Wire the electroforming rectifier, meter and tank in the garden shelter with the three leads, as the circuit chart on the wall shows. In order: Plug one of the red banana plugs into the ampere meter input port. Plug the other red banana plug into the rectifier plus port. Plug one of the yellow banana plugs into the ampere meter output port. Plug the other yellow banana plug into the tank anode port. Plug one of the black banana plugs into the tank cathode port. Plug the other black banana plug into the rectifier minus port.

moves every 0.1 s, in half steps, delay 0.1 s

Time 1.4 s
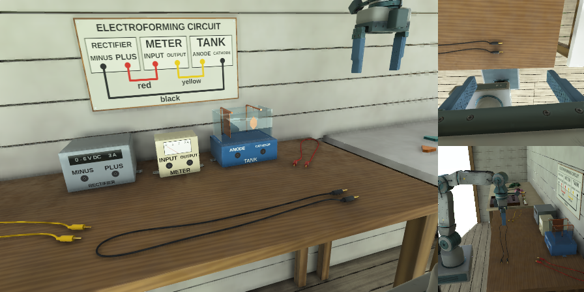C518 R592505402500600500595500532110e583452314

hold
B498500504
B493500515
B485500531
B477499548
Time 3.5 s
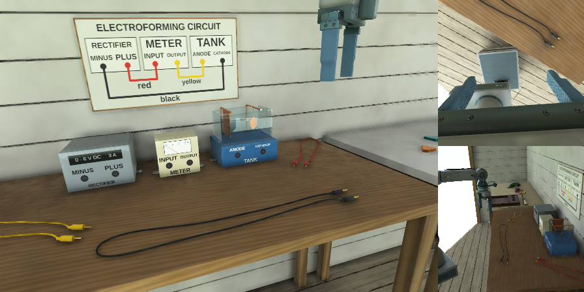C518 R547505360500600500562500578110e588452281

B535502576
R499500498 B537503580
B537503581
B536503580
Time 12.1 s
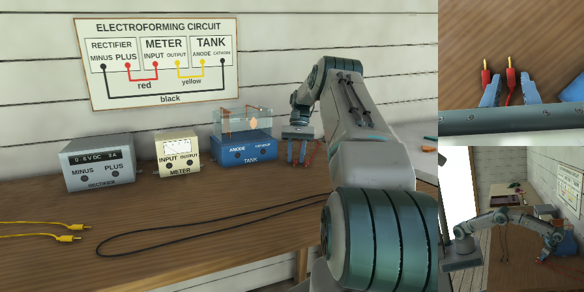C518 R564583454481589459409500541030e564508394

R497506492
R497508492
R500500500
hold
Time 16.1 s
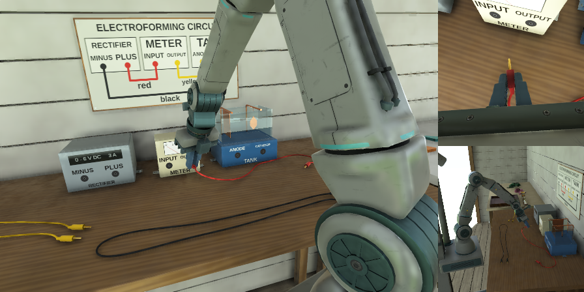C518 R474567420477589538585500552011e522459338

R437522511500542500500
R448526521500530500500
R460528526501518502500
R469526529501508502500
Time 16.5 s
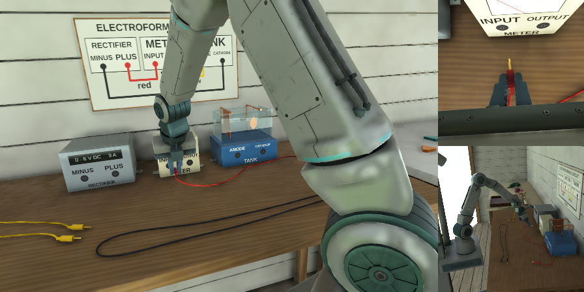C518 R461571423487589543596500529011e505464337

R479518522
R490510510
hold
hold
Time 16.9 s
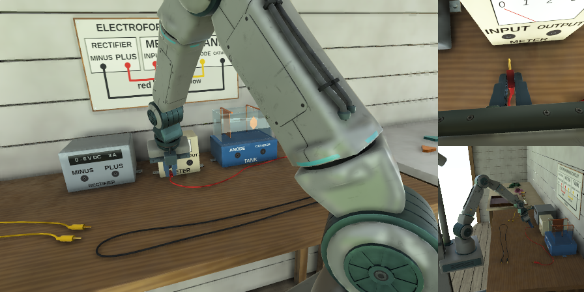C518 R458575427488589544596500527011e499468340

hold
R497498512
R492498526
R491498535
R490498533
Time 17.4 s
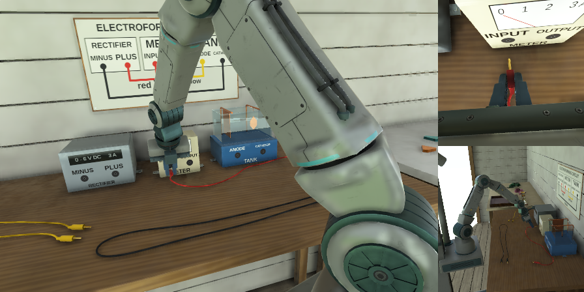C518 R457574429488589544596500527011e499469342

R494498528
R494500522
R495500519
R494500518
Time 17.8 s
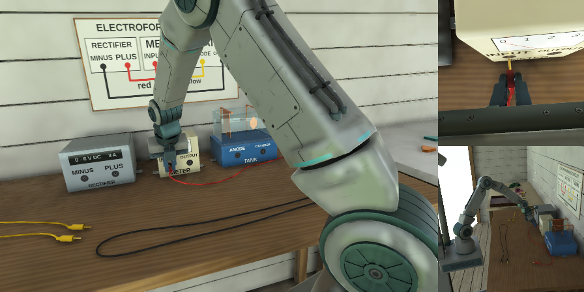C518 R456574435488589544596500527011e498471346

R493500521
R493500523
R492500526
R492500526
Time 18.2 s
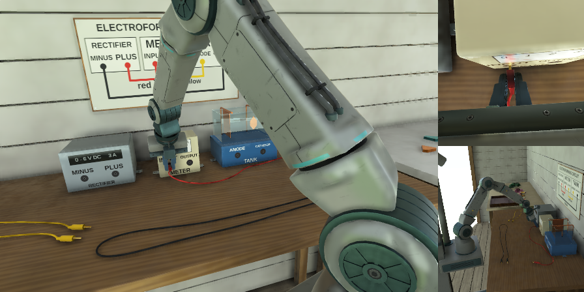C518 R455574438488589543596500527011e497473348

hold
hold
hold
R499498506
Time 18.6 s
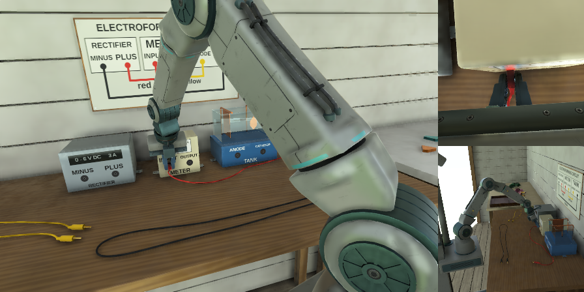C518 R455574439488590542596500527011e497474350

R500498497
R502498496
R502498496
hold
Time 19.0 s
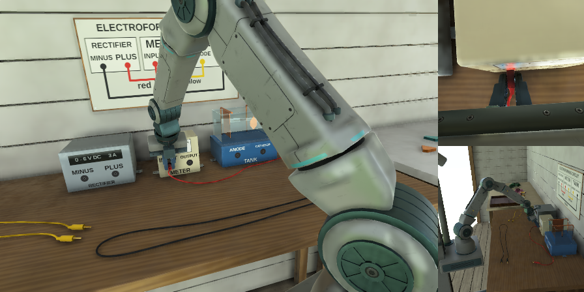C518 R455574439487589544596500527011e497473349

hold
R502498499
hold
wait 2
R500500500
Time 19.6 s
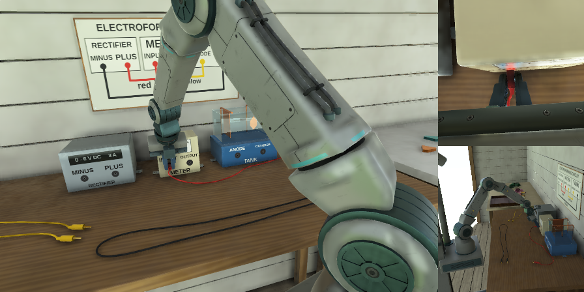C518 R455574439487589544596500527011e497473349

hold
hold
hold
R500500500500500500519
hold
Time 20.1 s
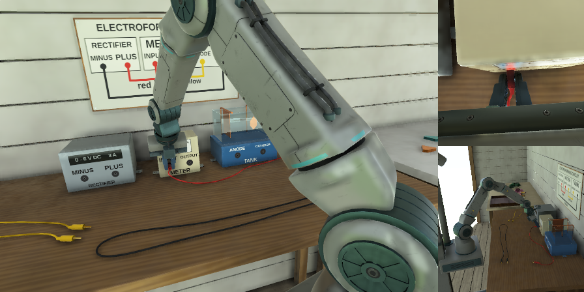C518 R455574439488589544596500527011e497473349

hold
hold
R504494495
R513474477
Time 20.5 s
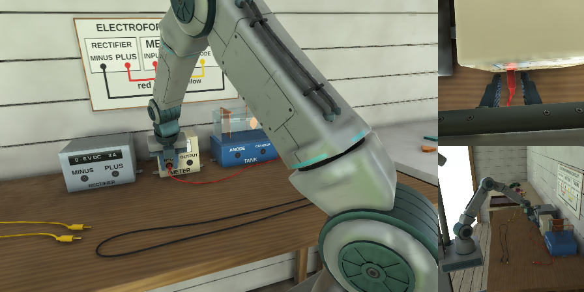C518 R455574439488589544596500527030e497473349

R528456461500496500500
R546454459498476501500
R563466471498458501500
R576478487500448500500
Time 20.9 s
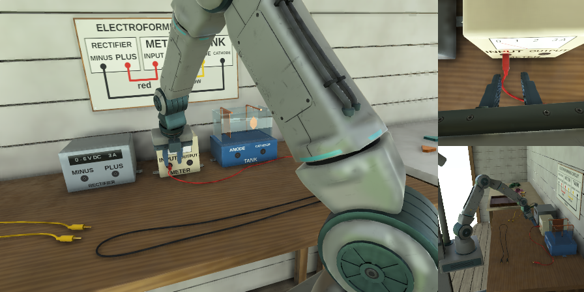C518 R461567432483589542593500537030e504467344

R579488494500444500500
R578496500500444500500
R582498504500446500500e585494525
R581498503500444500500e577500521
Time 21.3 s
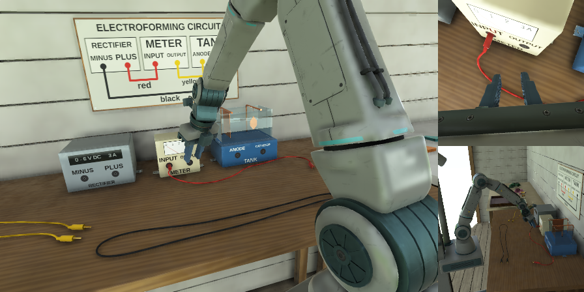C518 R477565432469589533573500568030e526461348

R582498502500442500500
R586500504500442500500
R586500504500442500500
R585500502500442500500
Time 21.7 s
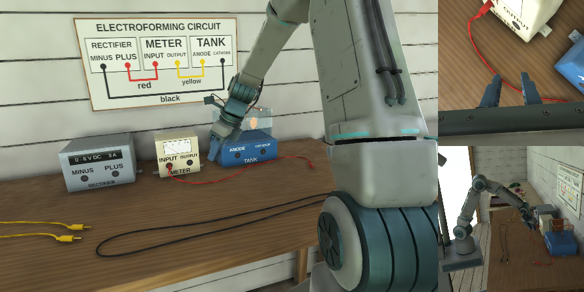C518 R492564432460589521546500589030e541462352

R588500502498442501500
R590502501498442501500
R589502504500442500500
R588502505500444500500
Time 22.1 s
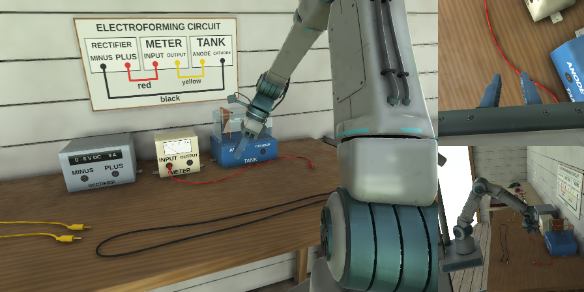C518 R512565432454589501502500600030e552465357

R589502510500444500500
R590504511500444500500
R589504517500442500500
R589506520500442500500
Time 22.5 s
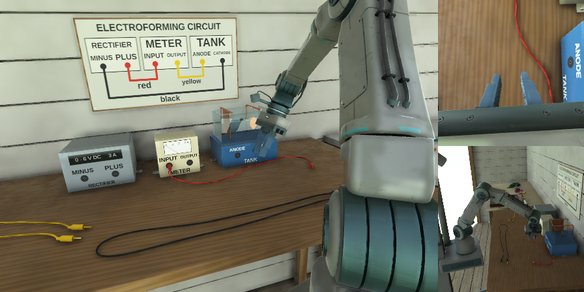C518 R530565434457589483463500593030e560471365

R587506524500444500500
R587508526500444500500
R585508530500444500500
R584508533500444500500
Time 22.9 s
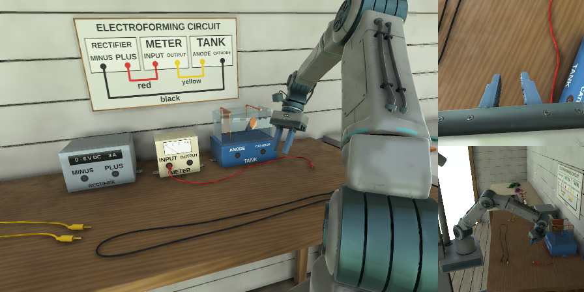C518 R547566439467589468430500571030e567481374

R584508533502444499500
R579508530502448499500
R573508529500452500500
R564506526499462498500
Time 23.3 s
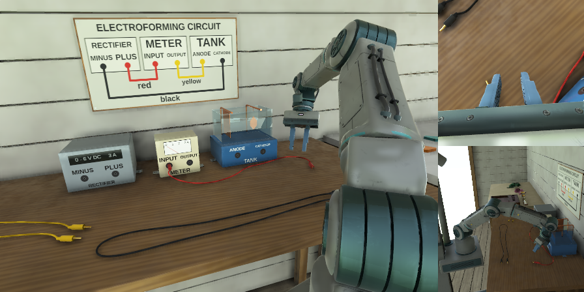C518 R564568445481589459409499541030e571493383

R557506524502472499500
R549504520502484499500
R542504518
R524504512
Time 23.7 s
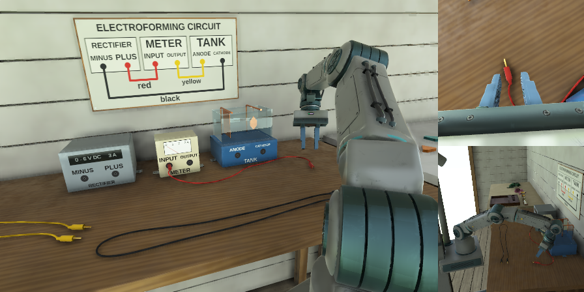C518 R575569450489589456403500524030e572502388

hold
R502498499
hold
hold
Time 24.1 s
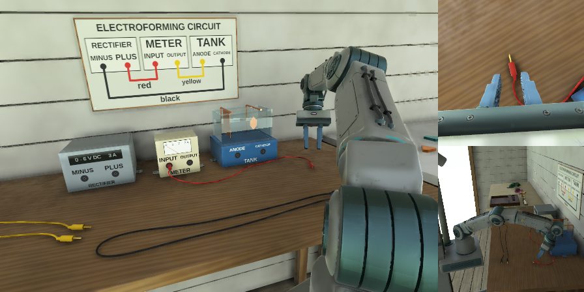C518 R577569451489589456403500524030e573505390

R495518494500498500500
R493538488500496500500
R491548485500494500500
R493542488
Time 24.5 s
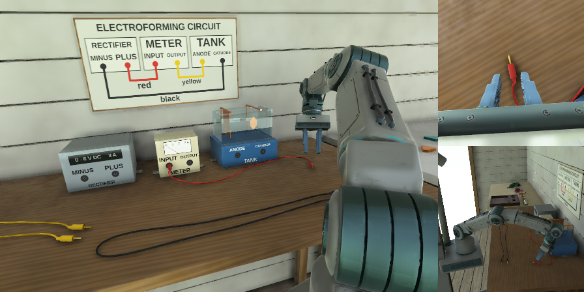C518 R577574449490589456403500523030e573504389

R494534489500498500500
R498528491
R498520494
R499514496
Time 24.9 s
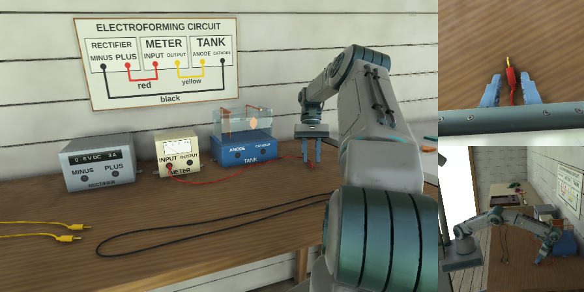C518 R576581447490589455402500521030e574504389

R500510497
R502508499
R499506498
R499506498
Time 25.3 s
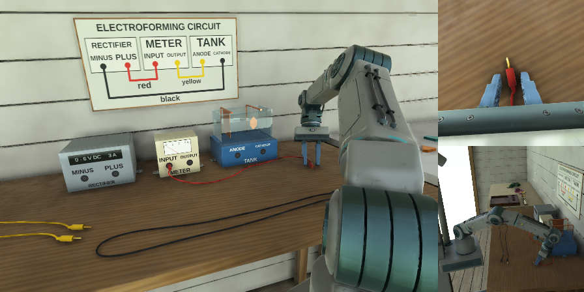C518 R576583447490589456402500521030e575504389

hold
hold
R500502500500500500470
hold
hold
